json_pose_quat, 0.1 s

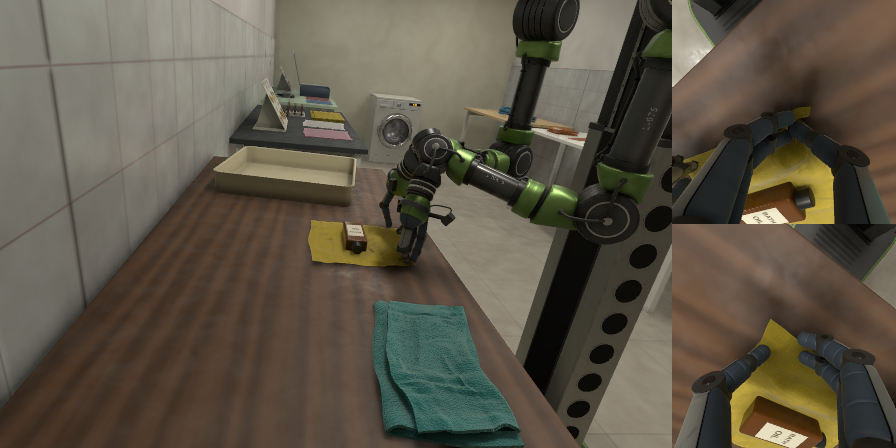R 408 -94 846, -1 1 -100, -62 79 2, 30, tips 0 -24 145, 12 23 147, -12 23 147. L 408 86 843, -6 -9 -99, 58 80 -11, 0, tips 0 15 143, 12 3 145, -12 3 144. Base. Camera 658 933 1249, -8 -92 -37, -99 4 10
{"right": {"position": [0.408, -0.094, 0.846], "rotation": [0.004, 0.325, -0.946, -0.008], "gripper": 0.030, "thumb": [0.000, -0.024, 0.145], "index": [0.012, 0.023, 0.147], "middle": [-0.012, 0.023, 0.147]}, "left": {"position": [0.408, 0.086, 0.843], "rotation": [0.016, -0.308, -0.950, 0.050], "gripper": 0.000, "thumb": [0.000, 0.015, 0.143], "index": [0.012, 0.003, 0.145], "middle": [-0.012, 0.003, 0.144]}, "base": [0.000, 0.000, 0.000]}

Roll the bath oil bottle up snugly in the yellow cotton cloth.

{"right": {"position": [0.408, -0.092, 0.837], "rotation": [0.003, 0.325, -0.946, -0.008], "thumb": [0.000, -0.024, 0.146]}, "left": {"position": [0.407, 0.086, 0.844], "rotation": [0.016, -0.308, -0.949, 0.056], "thumb": [0.000, 0.009, 0.141], "index": [0.012, 0.007, 0.142], "middle": [-0.012, 0.008, 0.142]}}
